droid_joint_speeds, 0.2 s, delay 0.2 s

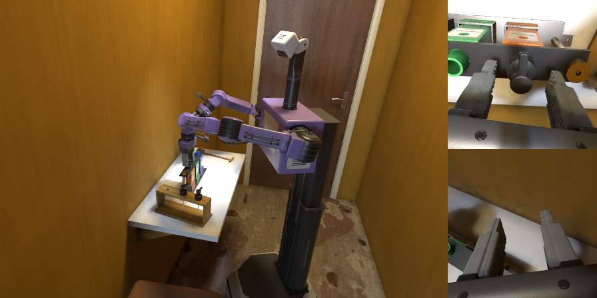R joints 139 123 52 137 50 71 -11, 459 -387 279, 77 17 -62, 21 -98 0, 40. L joints 101 -11 69 63 84 90 -166, 488 -129 167, 0 1 -100, 48 88 1, 56. Torso joints 811. Base. Camera 581 1222 879, -18 -89 -43, -98 17 5

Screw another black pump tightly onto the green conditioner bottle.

[0.00, 0.01, 0.01, 0.00, 0.00, 0.00, -0.01, 0.57, 0.12, 0.29, 0.07, 0.28, -0.02, 0.06, 1.63, 0.41, 0.000, 0.000, 0.000, 0.00]
